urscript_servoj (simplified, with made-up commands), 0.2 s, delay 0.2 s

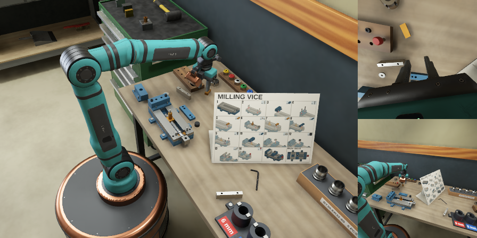R joints -1 -10 114 1 73 159, 561 9 919, 5 2 -100, 37 -93 0, 36. Camera -142 -941 1842, 36 62 -70, 87 -50 1
servoj([-0.0115, -0.1689, 1.9863, 0.0158, 1.2755, 2.7720])
rq_move(172)

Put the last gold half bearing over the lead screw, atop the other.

servoj([-0.0991, -0.0262, 1.9213, 0.0014, 1.2399, 2.7114])
